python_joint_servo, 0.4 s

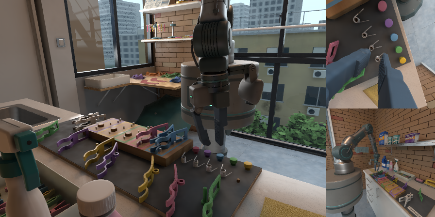R joints -23 45 113 11 24 -34, 468 205 103, -7 5 -100, -73 68 9, 22. Torso joints 411. Base. Camera 967 414 347, -76 -58 -28, -60 80 -3
arm.servo_j([-0.399, 0.785, 1.980, 0.185, 0.421, -0.597])
arm.gripper.move(0.022)
torso.move(0.411)
base.move(0.000, 0.000, 0.000)

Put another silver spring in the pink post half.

arm.servo_j([-0.455, 0.890, 1.860, 0.204, 0.452, -0.757])
